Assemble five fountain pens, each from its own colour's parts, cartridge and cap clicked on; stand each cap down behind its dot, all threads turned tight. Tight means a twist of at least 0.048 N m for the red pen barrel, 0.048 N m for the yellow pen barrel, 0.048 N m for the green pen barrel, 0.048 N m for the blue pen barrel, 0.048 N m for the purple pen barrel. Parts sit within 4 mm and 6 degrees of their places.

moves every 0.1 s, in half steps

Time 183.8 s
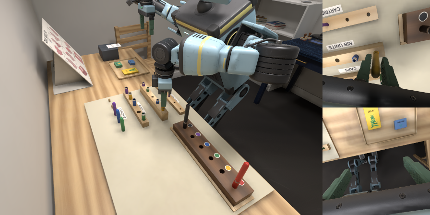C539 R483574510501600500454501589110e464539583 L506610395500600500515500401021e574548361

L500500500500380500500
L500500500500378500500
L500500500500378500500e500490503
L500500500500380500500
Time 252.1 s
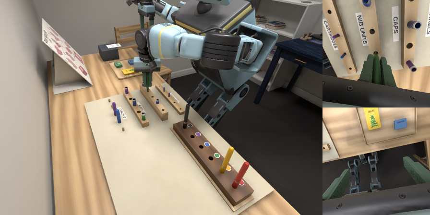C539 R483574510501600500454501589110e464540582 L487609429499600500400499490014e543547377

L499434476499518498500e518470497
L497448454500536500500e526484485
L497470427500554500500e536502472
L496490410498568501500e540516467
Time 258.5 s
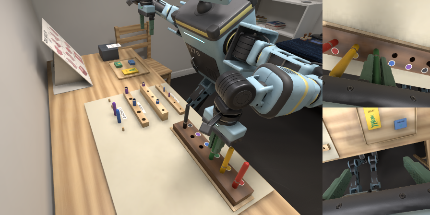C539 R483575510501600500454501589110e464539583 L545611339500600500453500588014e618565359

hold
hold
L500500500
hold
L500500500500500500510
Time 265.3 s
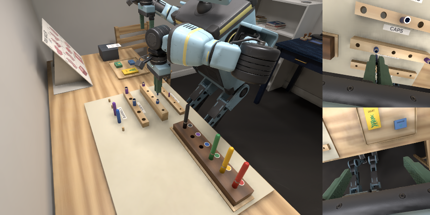C539 R483575510501600500454501589110e464540583 L500603407500600500455500589005e564550364

L500514500
L500528500
L501536502
L500534500
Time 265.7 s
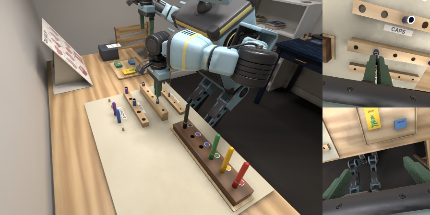C539 R483575510501600500454501589110e464540583 L500609407500600500455500589005e563552364

L500530500
L500528500
L500530500
L502536499
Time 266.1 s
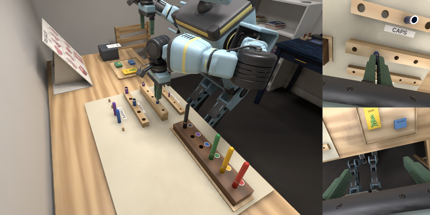C539 R483574511500600500454501589110e464540582 L500612407499600500454500589005e563554364

L500534500
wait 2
L502516499
L502506499502500499517
L502504499
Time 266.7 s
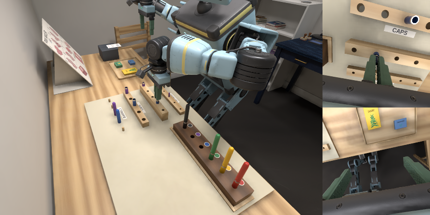C539 R483575511501600500454501589110e464540583 L500612407499600500454500589007e563554363

L500502500
hold
L500496500
L500484500e498486504
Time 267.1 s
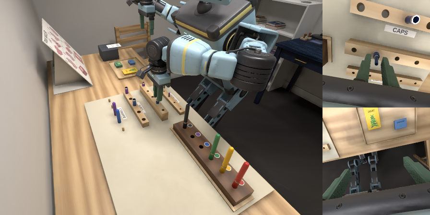C539 R483575511501600500454501589110e464540583 L500612407500600500454500589022e563555363

L499468498500498500504e499476506
L489456496500486500500
L480456490500468500500
L464472482502436499500
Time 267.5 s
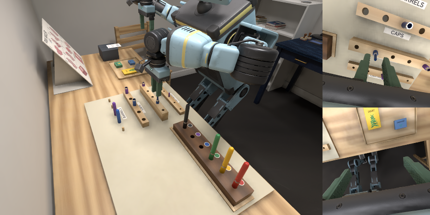C539 R483575511501600500454501589110e464540583 L498604405499600500444500583026e563550365

L451492475502408499500
L442502471500394500500e466492518
L440502471500394500500e467488520
L440502471500392500500e464490522
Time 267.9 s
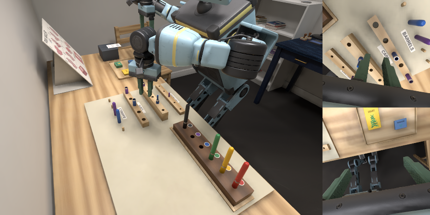C539 R483575510501600500454500589110e464539582 L486603400500600500403500524026e556548368

L440504468500392500500e463494524
L440504468500394500500
L441502469500394500500
L441502469500392500500
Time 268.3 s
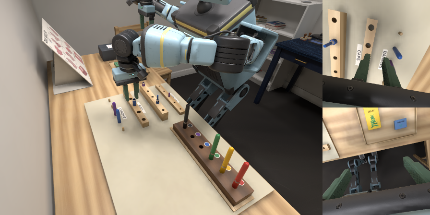C539 R483575510501600500454500589110e464539583 L473604393500600500415501447026e547548374

L442502471500394500500
L451504475500404500500
L464508482498422501500
L477518487498456501500
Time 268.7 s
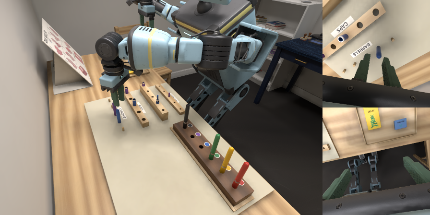C539 R483575510501600500454500589110e464539583 L463605387500600500470500405026e539549380

L487524493e487504510
L493518498500498500500e496502505
hold
L500500500
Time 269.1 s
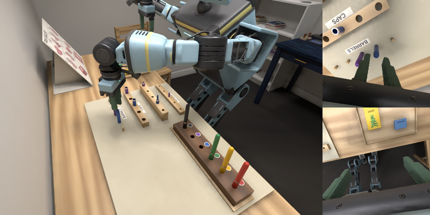C539 R483575511501600500454501589110e464540583 L461608386500600500476500403026e537550382

hold
L500502500
L500516500
L499534498
L499550498
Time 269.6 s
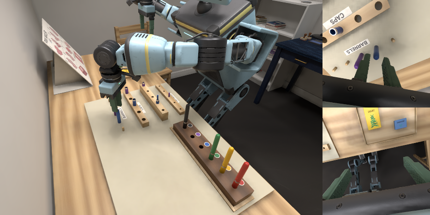C539 R483575511501600500454501589110e464540583 L461611386500600500476500403026e537552381

L500556500
L500552500
L500540500
L500522500
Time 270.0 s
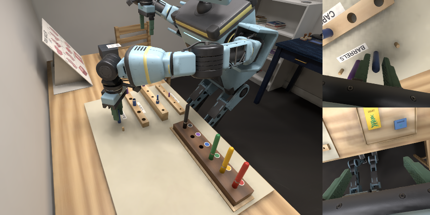C539 R483575510501600500454501589110e464540583 L461622386500600500476500403026e536557381

L500508500
hold
L500500500501500502474
hold
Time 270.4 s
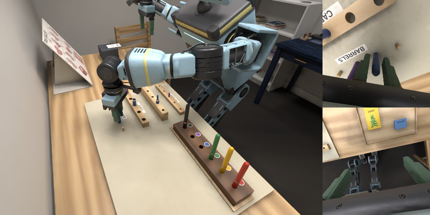C539 R483575510501600500454501589110e464540583 L461623386500600500476500403022e537557381

L500500500500500500500
hold
hold
hold
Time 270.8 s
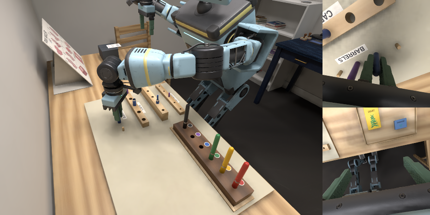C539 R483575510501600500454501589110e464540583 L461623386500600500476500403013e537557381

L500484500
L500464500
L500436500
L504420502500496500500
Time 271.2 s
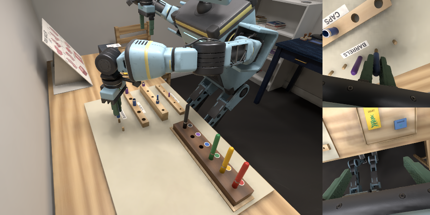C539 R483575510501600500454501589110e464540583 L461613386500600500476500403013e537554381

L515422506500482500500
L528438514500464500500e524452492
L537462519500438497500e533452490
L543478523502416499500
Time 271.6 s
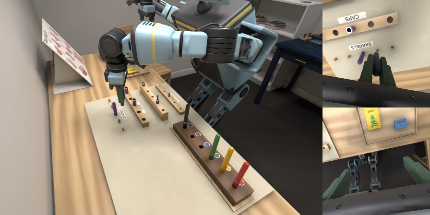C539 R483574511501600500454501589110e464540583 L467602390500600500511500401013e542544379

L548488523502404499500
L553490527502400499500
L555492529502400499500e542466486
L555490529502400499500
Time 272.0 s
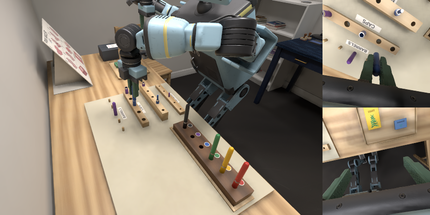C539 R483575510501600500454501589110e464540583 L478600395500600500575500434013e551538375

L556490527502400499500
L556492527502398499500
L558490529502396499500e539464498
L558490529500398497500
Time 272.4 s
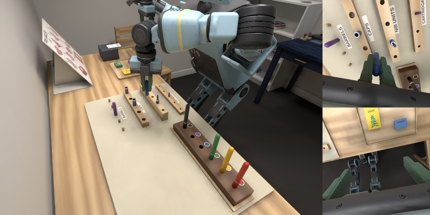C539 R483575510501600500454501589110e464540583 L491598402499600500600501503013e560531373

L553492527500400497500
L541496521502412499500e526500488
L529502515500434500500e516526478
L519516508500466500500e506536478
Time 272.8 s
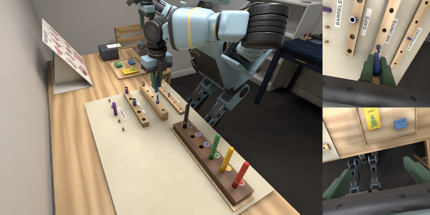C539 R483575510501600500454501589110e464540583 L499597406500600500583501556013e566529371

L512522506
L505514504502498499500
hold
hold
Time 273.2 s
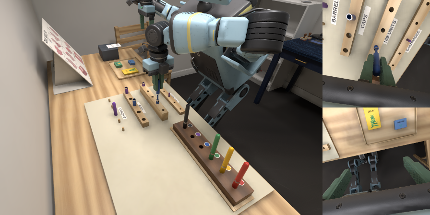C539 R483575511501600500454501589110e464540583 L500600406500600500582500558013e566533370

L498510501500488500500
L498518501500478500500
L498526501500484500500
L500528500
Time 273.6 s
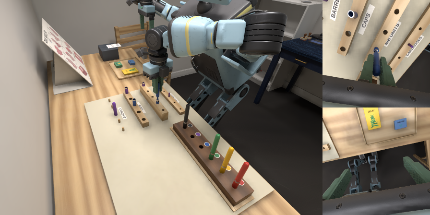C539 R483575510501600500454501589110e464540583 L500604407500600500575500566013e565533370

L500524500
L500516500
L500508500
hold
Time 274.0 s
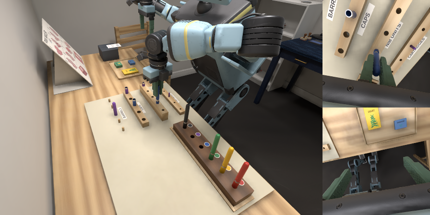C539 R483575510501600500454501589110e464540583 L500607407500600500575500566013e564535369

hold
L500502500
hold
L500504500
L500508500
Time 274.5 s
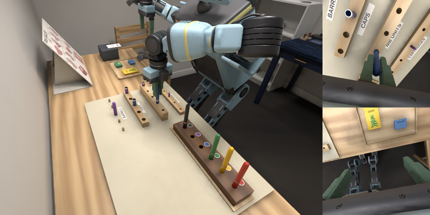C539 R483575510501600500454501589110e464540583 L499608407500600500575500566013e564535369

L500510500
L500510500
hold
hold
L500504500500498500500
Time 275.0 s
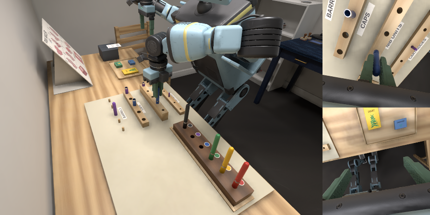C539 R483575511501600500454501589110e464540583 L500609407500600500575500566013e564536369

hold
L500504500500500500500
L500506500500510500500
L500506500500550500500
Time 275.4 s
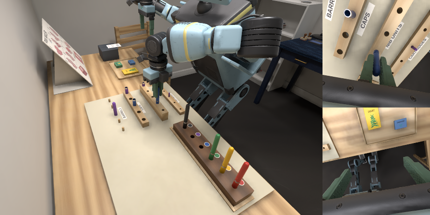C539 R483575511501600500454501589110e464540583 L500609407500600500576500565013e564536369

L500506500500594500500e498516494
L500508500500616500500
L500508500500622500500e501518492
L500508500500622500500e501518492
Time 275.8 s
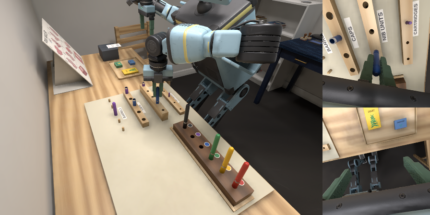C539 R483575511501600500454501589110e464540583 L499609407500600499600500504013e564539368

L500510500500622500500e501520492
L500510500500622500500e501520492
L500508500500622500500e501522492
L500510500500622500500e500522493
